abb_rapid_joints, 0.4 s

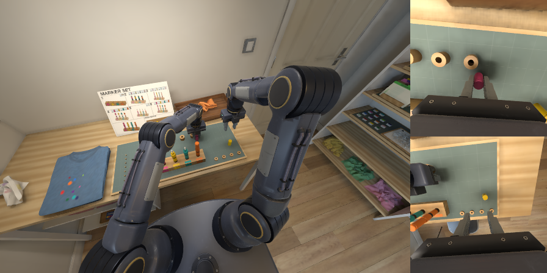R joints -17 28 -29 95 -8 58 -5, 476 -285 207, 0 0 -100, 0 -100 0, 40. L joints -32 82 -7 43 -12 66 37, 577 -119 56, 0 0 -100, 1 -100 0, 21. Torso joints 552. Base. Camera 46 -23 758, 59 -17 -79, -28 -96 0
T_ROB_R: MoveAbsJ [-16.8,27.8,-29.0,94.7,-8.2,57.5,-5.0], vmax, fine, tool0;
T_ROB_R: g_MoveTo 40.2;
T_ROB_L: MoveAbsJ [-32.1,82.0,-6.9,42.9,-11.5,65.8,36.6], vmax, fine, tool0;
T_ROB_L: g_MoveTo 21.1;
Set_torso [551.6];
Set_base [0.0,0.0,0.0];

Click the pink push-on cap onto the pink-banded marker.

T_ROB_L: MoveAbsJ [-30.8,67.6,-6.3,58.4,-10.7,67.2,34.0], vmax, fine, tool0;
T_ROB_L: g_MoveTo 15.2;
Set_base [-0.1,0.1,0.0];
